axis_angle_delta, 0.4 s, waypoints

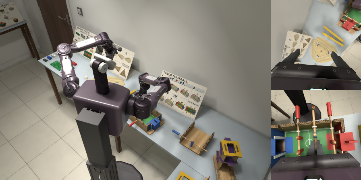R 462 -60 103, -37 18 -91, 44 90 -1, 6. L 629 200 431, 42 -2 -91, -90 -5 -42, 110. Base. Camera -709 -481 1446, 69 26 -68, 33 -94 -2

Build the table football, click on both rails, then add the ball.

right position: 0.0 -0.3 -0.1; gripper: 0.0
left position: 0.0 0.0 0.0; rotation: 0.99 -0.04 -0.09 0.1
base: 0.0 0.0 0.0
